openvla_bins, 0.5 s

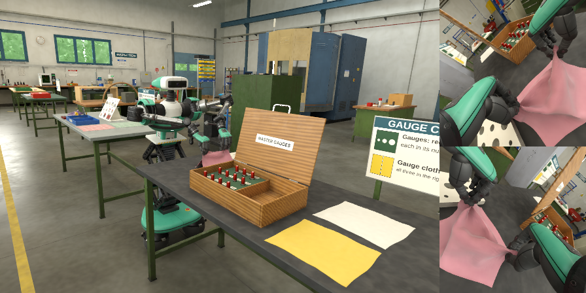R -91 40 1740, 6 97 22, 92 3 -40, 0, tips 16 32 124, 21 46 124, 6 44 124, -13 47 122, -27 49 109. L 24 14 1851, 1 99 16, -39 -15 91, 0, tips 14 -36 123, 21 -42 123, 6 -45 125, -13 -47 122, -28 -49 110. Base. Camera 573, 3 -97 -25

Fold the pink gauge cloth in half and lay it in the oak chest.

128 84 116 128 128 128 0 128 128 128 128 128 128 128 128 128 128 128 128 128 128 128 131 83 119 128 128 128 0 128 128 128 128 128 128 128 128 128 128 128 128 128 128 128 128 128 128
